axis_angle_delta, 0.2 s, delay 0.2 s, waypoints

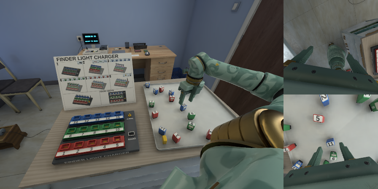R 300 -533 79, 1 1 -100, -36 -93 -2, 56. L 379 377 231, 0 0 -100, 34 -94 0, 110. Base. Head -44 39. Camera 150 -59 471, 56 -54 -62, -69 -72 0

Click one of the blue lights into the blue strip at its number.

right position: 0.0 0.0 -3.8; rotation: -0.01 0.03 1.00 3.8
left position: 0.0 0.0 0.0
base: 0.0 0.0 0.0
